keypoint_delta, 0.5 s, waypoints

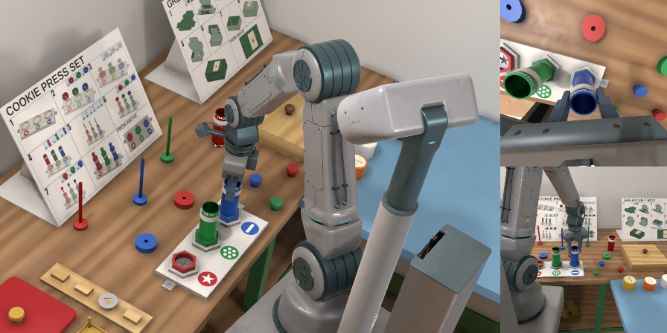R 130 1262 1378, 0 100 0, 16 0 99, 43. Base. Camera 1367, 9 65 75, 99 -13 0

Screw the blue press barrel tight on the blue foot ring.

R500503500463500539536500460 B500500500
